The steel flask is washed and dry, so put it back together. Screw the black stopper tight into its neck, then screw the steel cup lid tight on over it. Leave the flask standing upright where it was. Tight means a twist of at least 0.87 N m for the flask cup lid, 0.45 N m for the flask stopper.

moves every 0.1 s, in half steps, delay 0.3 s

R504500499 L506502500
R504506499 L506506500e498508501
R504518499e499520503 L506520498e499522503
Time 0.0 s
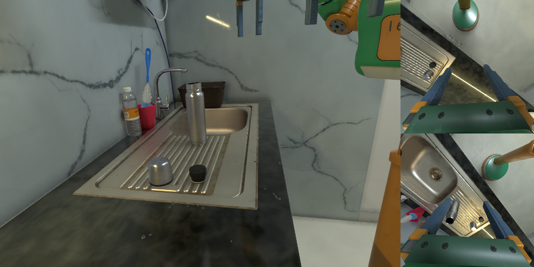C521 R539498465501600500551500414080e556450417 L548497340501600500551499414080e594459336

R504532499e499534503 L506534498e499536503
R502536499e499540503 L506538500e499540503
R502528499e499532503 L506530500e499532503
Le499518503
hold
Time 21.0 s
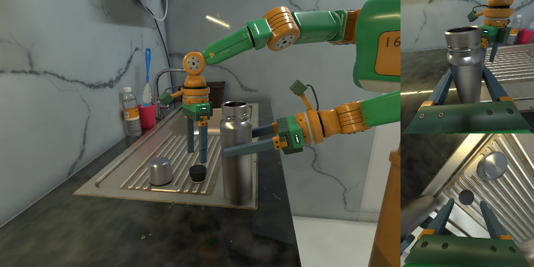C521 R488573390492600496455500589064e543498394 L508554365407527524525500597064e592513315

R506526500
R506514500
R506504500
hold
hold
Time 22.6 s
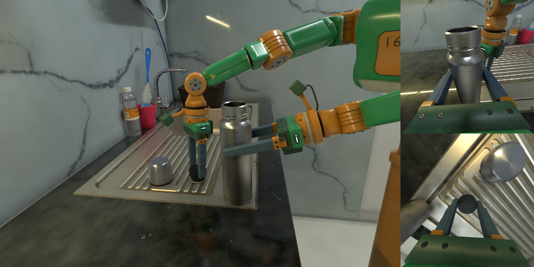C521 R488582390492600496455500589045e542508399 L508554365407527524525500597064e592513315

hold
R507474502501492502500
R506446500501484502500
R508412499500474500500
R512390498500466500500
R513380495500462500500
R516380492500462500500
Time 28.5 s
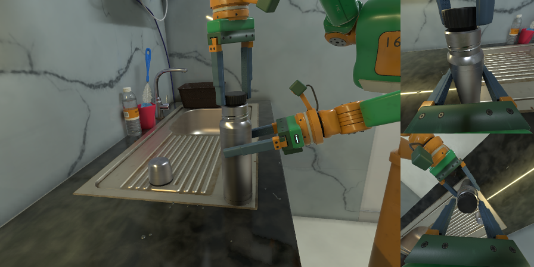C521 R511528365500600500428500431056e560472381 L508554365407527524525500597064e592513315

R505498502500442500460
R504500500500470500460
R506500500500490500460
R505500502500498500490
R505500502500500500490
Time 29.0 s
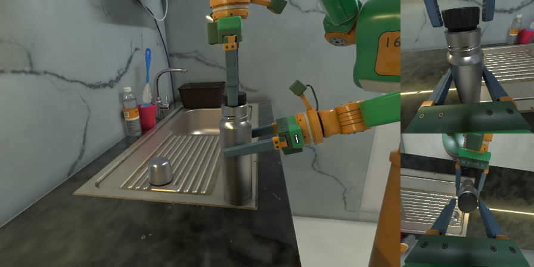C521 R511528365500600500488500401046e560471382 L508554365407527524525501597064e592513315

R505500502500500500490
hold
hold
hold
hold
R504500500502528499500
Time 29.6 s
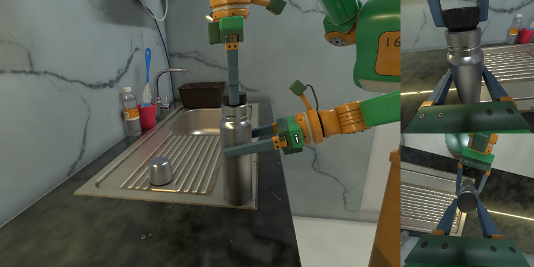C521 R511528365500600500490500401045e560471382 L508554365407527524525501597064e592513315

R504500500503558501500
R507502502503584501500
R507500502501600502500
R505500502503606501500
R504500500503608501500
R504502500503608501500
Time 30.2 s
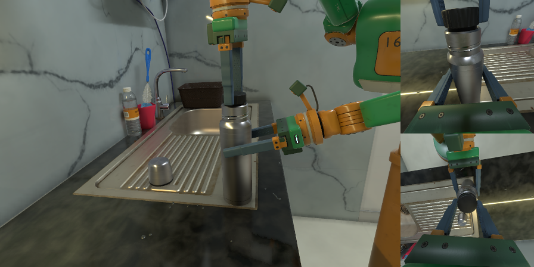C521 R511528365500600500440500420045e560472381 L508554365407526524525501597064e592514315

R504502500503608503500 L504498500498500501500
R504500500503608503500 L504498500
R504500500503608503500
R503500503503608503500
R503500503503608503500
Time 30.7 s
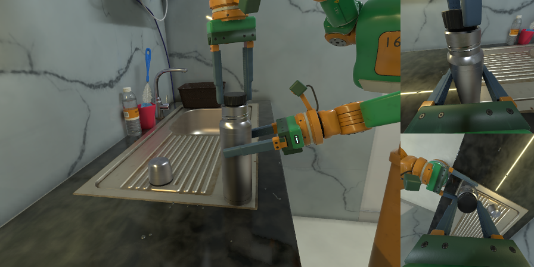C521 R511528364501600500400501504045e560474380 L508554365407526524525500597064e592514315

R503500503505608502500e494504502
R504500500505608502500
R503500503504608500500
R503500503504608500500e494504502
R503500503504608500500
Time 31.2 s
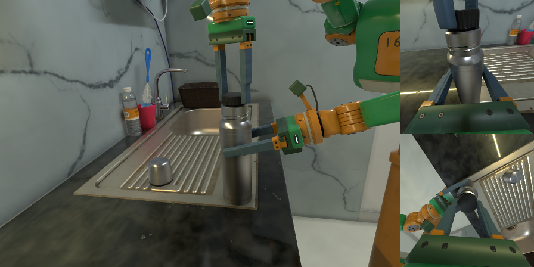C521 R511529364501600499446501584045e561475379 L508554365407527524525499597064e592514315

R505500502505608502500
R505500502506608500500e496506506
R505500502506608500500
R506500504504608500500
R504500505504608500500e494502502
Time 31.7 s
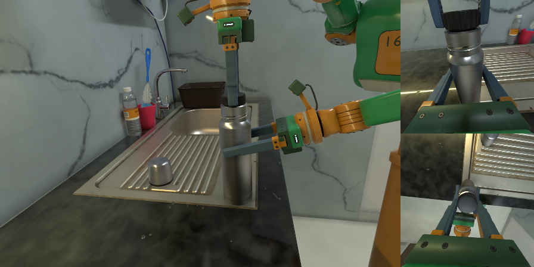C521 R511529364500600499539501592045e561475379 L508554365407527524525499597064e592513315

R506500504504608499500
R505500502504608499500e490502508
R505500502504608499500
R505500502504608499500
R506500504504608499500e491502505
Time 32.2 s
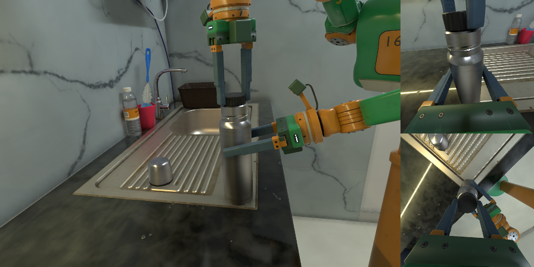C521 R511529364499600499598501521045e561474379 L508554365407527524525500597064e592513315

R506500504502606499500
R505500502502598499500
R505500502502584499500
R507500502502560499500e491504504
R507500502502538499500
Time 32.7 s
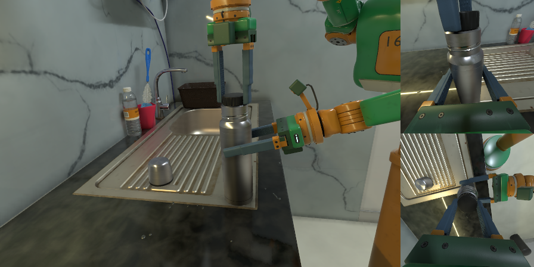C521 R511529365499600499574500433045e561475379 L508554365407527524525501597064e592513315

R505500502502518499500
hold
R505500502500502500500
hold
hold
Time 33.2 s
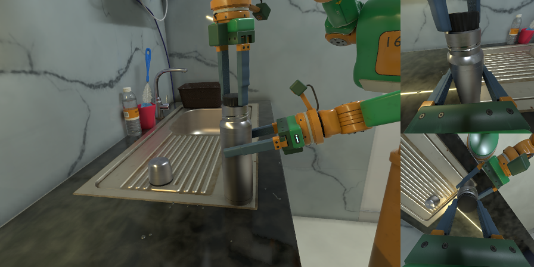C521 R511529364500600500550500414045e561475379 L508554365407527524525501597064e592513315

R504500500502510499500
R505500502500518500511
R505500502500514500500
R505500502500506500500
hold
